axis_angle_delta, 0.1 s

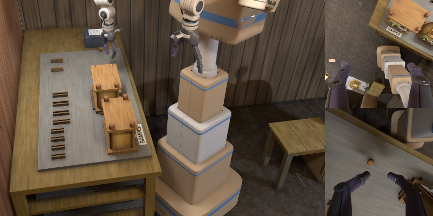R 253 -467 115, -1 3 -100, 10 99 3, 40, tips 0 -28 146, 0 28 147. L 360 195 419, 0 0 -100, 0 -100 0, 126, tips 0 75 146, 0 -74 147. Base. Camera 1336 1091 1205, -55 -57 -61, -74 67 4

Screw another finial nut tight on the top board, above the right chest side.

right position: -1.1 -1.9 -3.8; rotation: -0.27 -0.17 0.95 4.7; gripper: 4.0; thumb: 0.0 0.0 0.0; index: 0.0 0.0 0.0
left position: 0.0 0.0 0.0
base: 0.0 0.0 0.0
